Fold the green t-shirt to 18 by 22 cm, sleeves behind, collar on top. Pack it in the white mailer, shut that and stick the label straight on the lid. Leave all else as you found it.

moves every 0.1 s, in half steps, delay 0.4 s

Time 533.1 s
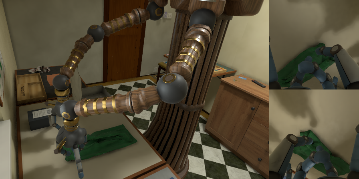C527 R418682454507599488586501551022t500481677i646500657m500523679r526500613e444563551 L439682414492599512414500449021t500519677i646500657m500478679r526500613e540572394

hold
hold
hold
hold
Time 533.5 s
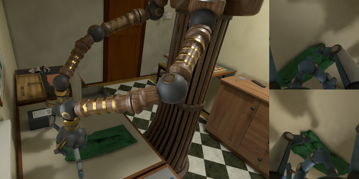C527 R418682454507599488586500551036t500473677i646500657m500529679r526500613e444563551 L439682414492599512414500449021t500519677i646500657m500478679r526500613e540572394

Lt500508500m500494500
hold
Lt500506500m500494500
Lt500501499m500496500
hold
Lt500501500
Lt500501500
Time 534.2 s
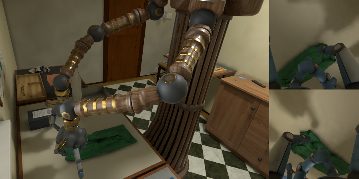C527 R418682454507599488586501551036t500473677i646500657m500530679r526500613e444563551 L439682414492599512414500449034t500526677i646500657m500473678r526500613e540572394

Lt500501501
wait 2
R502504500 L499504504
R502510498 L497510507
R505516495 L494516509e477504514
R505520493 L494518511498500500500e474506517
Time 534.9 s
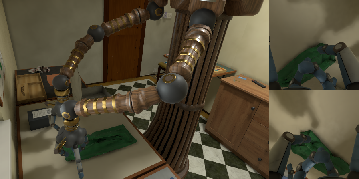C527 R418682454507599488586501551036t500473677i646500657m500530679r526500613e444563551 L439682414492599512414500449037t500527677i646500657m500471678r526500613e540572394

R503522493502500500500 L494520511
R503522494 L493520513
R505520493 L494520511500500500500
R505520493 L494520511
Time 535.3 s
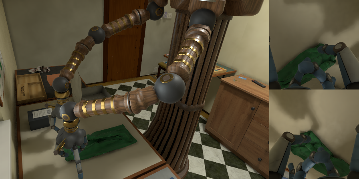C527 R419686453507599488586500551036t500473677i646500657m500530679r526500613e447566548 L437686415493599512414500449037t500527677i646500657m500471678r526500613e538573396

R505518497 L494518511
R504512499 L496512509498500500500
L499504506
R504500503
